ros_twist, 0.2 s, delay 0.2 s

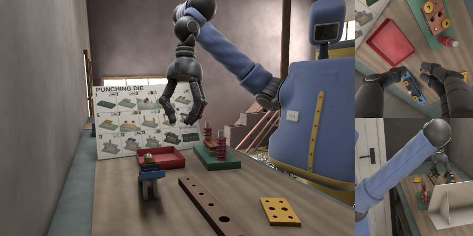R 695 -3 171, 17 12 -98, -60 80 0, 32, tips 0 -28 176, 15 26 178, -15 26 178. Camera 1019 637 281, -43 -89 -15, -90 44 -3

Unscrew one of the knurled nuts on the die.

twist: {linear: {x: -0.162, y: -0.084, z: -0.003}, angular: {x: -0.10, y: 0.21, z: -0.64}}
gripper: {position: 0.033}
thumb: {thumb_x: 0.000, thumb_y: 0.000, thumb_z: 0.000}
index: {index_x: 0.000, index_y: 0.000, index_z: 0.000}
middle: {middle_x: 0.000, middle_y: 0.000, middle_z: 0.000}
